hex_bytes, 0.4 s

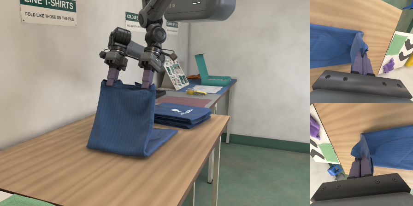R -178 168 1143, -18 91 -38, 38 42 82, 7. L -33 168 1075, -17 91 -38, -38 -42 -82, 5. Base. Camera 423, 0 21 98, 100 0 0

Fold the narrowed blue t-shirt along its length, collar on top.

812AB1860800800800F227F6559866800800800FFF800800800
